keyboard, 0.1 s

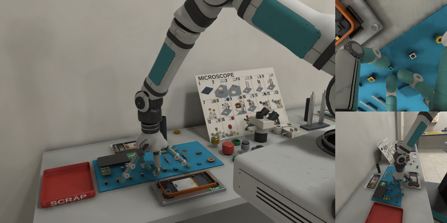R -66 486 844, 0 100 0, -34 0 94, 21, tips 0 -19 133, 113 -37 129, 10 15 132, -10 15 132, -113 -37 129. Base. Camera 501, -1 31 95, 100 4 0

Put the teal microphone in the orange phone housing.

> x4 thumb 0 3 1 middle -1 -2 1 ring 1 -3 0
